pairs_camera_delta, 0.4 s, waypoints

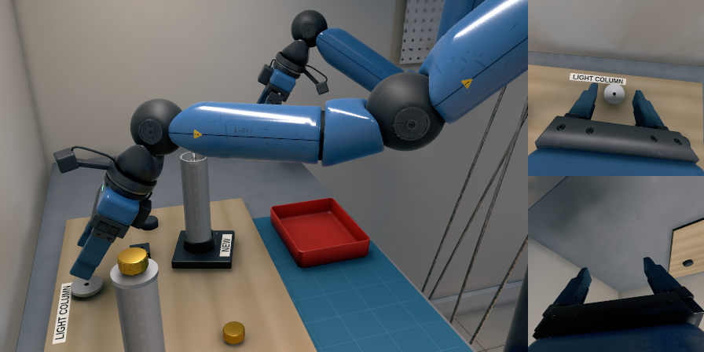R -11 -127 1105, -47 80 37, 1 43 -90, 94. L -258 114 717, -53 80 26, -19 -42 89, 63. Base. Camera 484, 0 -90 -43

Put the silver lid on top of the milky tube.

R: position x=+0 y=+0 z=+0 | L: position x=-10 y=+41 z=+18 rotation rx=+0.9 ry=+2.0 rz=-2.2 | base forward=+0 left=+0 turn_left=+0.0
